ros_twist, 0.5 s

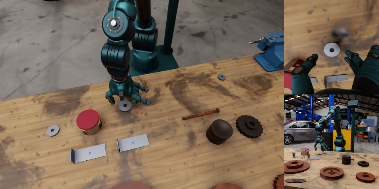R 375 -185 953, 0 0 -100, 13 99 0, 77, tips 0 -49 145, 35 102 129, 12 47 147, -12 47 147, -35 102 129. Camera 775 -200 1544, -57 14 -81, 24 97 0

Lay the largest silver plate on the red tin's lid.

twist: {linear: {x: -0.001, y: 0.002, z: -0.018}, angular: {x: 0.00, y: 0.00, z: 0.00}}
gripper: {position: 0.076}
thumb: {thumb_x: 0.000, thumb_y: 0.005, thumb_z: -0.001}
index: {index_x: 0.000, index_y: 0.000, index_z: 0.000}
middle: {middle_x: 0.000, middle_y: -0.006, middle_z: -0.001}
ring: {ring_x: 0.000, ring_y: -0.006, ring_z: -0.001}
little: {little_x: 0.000, little_y: 0.000, little_z: 0.000}
